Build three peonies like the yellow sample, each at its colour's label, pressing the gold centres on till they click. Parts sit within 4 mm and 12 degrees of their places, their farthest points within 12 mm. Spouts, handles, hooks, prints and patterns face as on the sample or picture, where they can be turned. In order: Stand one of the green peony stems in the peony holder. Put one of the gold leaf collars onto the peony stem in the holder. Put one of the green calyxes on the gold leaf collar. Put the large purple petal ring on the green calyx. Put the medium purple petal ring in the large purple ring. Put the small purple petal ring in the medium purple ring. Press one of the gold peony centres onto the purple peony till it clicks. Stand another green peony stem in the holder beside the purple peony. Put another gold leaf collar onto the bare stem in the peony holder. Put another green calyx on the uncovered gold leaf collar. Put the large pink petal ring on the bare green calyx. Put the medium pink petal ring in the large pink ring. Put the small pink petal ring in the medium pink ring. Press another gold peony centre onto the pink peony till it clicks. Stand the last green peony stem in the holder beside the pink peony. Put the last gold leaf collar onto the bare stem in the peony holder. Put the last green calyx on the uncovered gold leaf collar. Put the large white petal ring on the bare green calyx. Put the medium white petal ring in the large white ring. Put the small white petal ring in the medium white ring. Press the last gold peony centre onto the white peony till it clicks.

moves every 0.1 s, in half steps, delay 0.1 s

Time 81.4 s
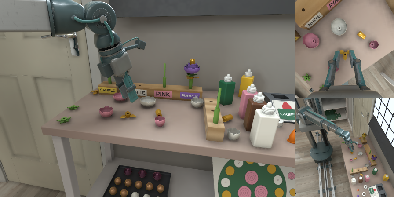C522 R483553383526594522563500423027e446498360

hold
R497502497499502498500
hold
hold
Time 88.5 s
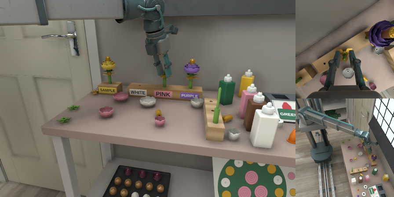C522 R514544423524594525572500431026e480491396

R442476455500486500500
R416482441500472500500
R399494437500462500500
R395506438500454500500
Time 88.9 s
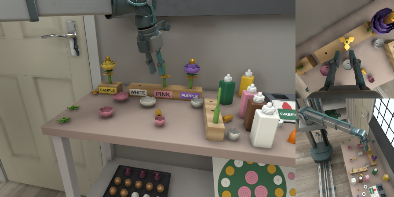C522 R504541415521594527580500439026e470489387

R393514442500452500500
R396518445500450500526
R396520445500450500500
R397520447501450502500
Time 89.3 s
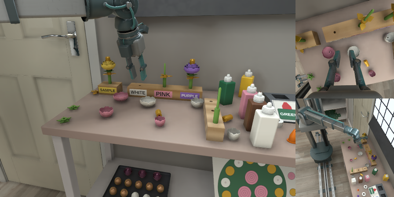C522 R487544406513594532593500462029e458491376

R396520445501450502500
R397518447500450500500
R396520445500450500500
R396520445498450501500
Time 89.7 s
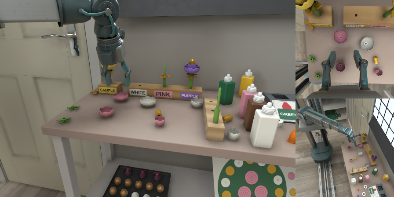C522 R471547398504594534599500489052e447493366

R396520445498450501500
R396520445498450501500
R397520447500450500500
R397520447500450500500
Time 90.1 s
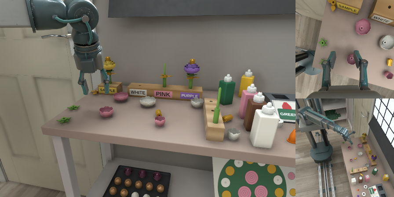C522 R457550390496594534599500513052e438495360

R400520447500450500500
R405518450500454500500
R421514458498462501500
R441510469498472501500
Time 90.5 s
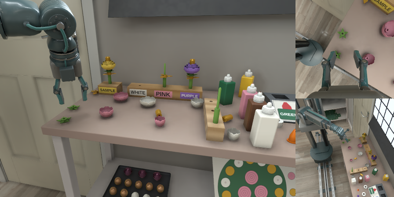C522 R440553381487594531592499540052e425498352

R463506479498482501500
R479504489500490500500
hold
hold
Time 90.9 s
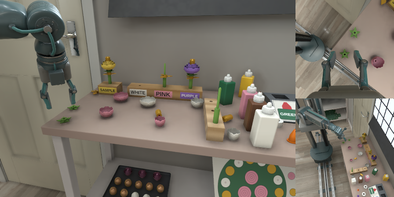C522 R435554379484594530588500547052e422499350

hold
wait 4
R503518500500502500500
R503536500500504500500
R503556500
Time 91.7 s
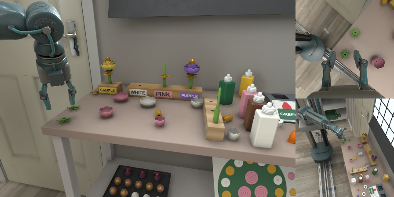C522 R435556379484594530588500547052e422501350

R502562499500504500500
R502550499
R500534500
hold
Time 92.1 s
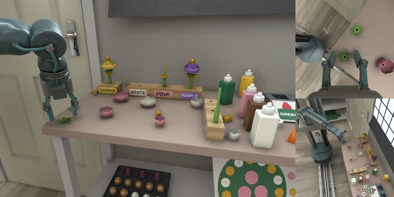C522 R435564379485594531589500545052e422507349

R500508500
hold
hold
hold
R500500500500500500484
